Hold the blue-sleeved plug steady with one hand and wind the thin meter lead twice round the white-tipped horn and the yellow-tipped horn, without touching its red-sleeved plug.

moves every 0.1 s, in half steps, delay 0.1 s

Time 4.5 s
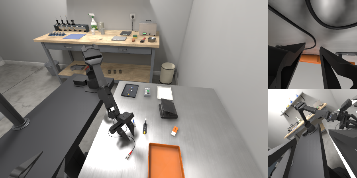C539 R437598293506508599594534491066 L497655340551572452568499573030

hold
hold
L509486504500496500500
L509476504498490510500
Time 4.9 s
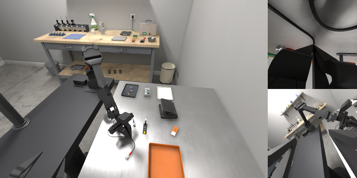C539 R437598293506508599594534491066 L496656340551572452569500573000

R503488503501500494470 L507460506492482523500
R513494516494494476500 L507420506473470533500
R527500532485486453500 L507374506456460536500
R544508554472474423500 L508330508443454537500
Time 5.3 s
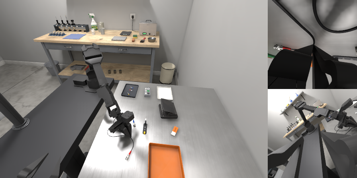C539 R438599293506510599595529491036 L495654341545577455561510579000

R557512570463466402500 L508310516445452540500
R567516579458460387500 L502312532450450543500
R573514580458456380500 L499318545454450544500
R575516580460452379500 L493316554457450541500
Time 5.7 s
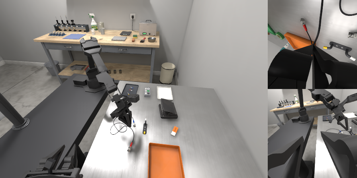C539 R446603303498528596597477509036 L495633345541575448533541585000

R573514580462448379500 L488318563460452535500
R573516580464444380500 L487328577463454532500
R575516579465442382500 L486340591466456529500
R576518577467438383500 L483350603471456526500
